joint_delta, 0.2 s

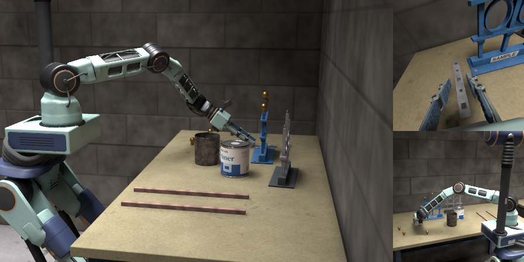R joints -43 77 24 59 76 -56 119, 623 518 24, 83 -1 -56, -1 -100 0, 47. Torso joints 291. Base. Camera 751 -1495 533, -17 96 -23, 98 18 0

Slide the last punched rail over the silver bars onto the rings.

R498503500495502497494460
